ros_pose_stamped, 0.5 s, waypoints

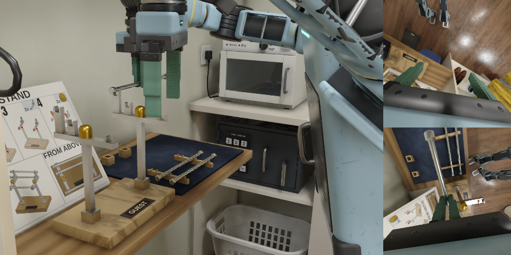R 481 -211 279, -1 0 -100, -95 30 1, 9. L 322 206 334, 0 0 -100, 0 100 0, 110. Base. Camera 181 787 462, 16 -95 -28, -98 -17 2
right_pose: {position: {x: 0.4810, y: -0.2108, z: 0.2792}, orientation: {x: 0.590, y: -0.808, z: -0.002, w: 0.005}}
right_gripper: {position: 0.0089}
left_pose: {position: {x: 0.3218, y: 0.2058, z: 0.3337}, orientation: {x: 0.001, y: -1.000, z: 0.000, w: 0.001}}
left_gripper: {position: 0.1100}
base: {forward: 0.0000, left: 0.0000, turn_left: 0.000}

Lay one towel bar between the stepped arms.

right_pose: {position: {x: 0.5242, y: -0.0618, z: 0.2914}, orientation: {x: 0.596, y: -0.803, z: -0.004, w: 0.002}}
right_gripper: {position: 0.0003}
left_pose: {position: {x: 0.3215, y: 0.2059, z: 0.3339}, orientation: {x: 0.001, y: -1.000, z: 0.000, w: 0.000}}
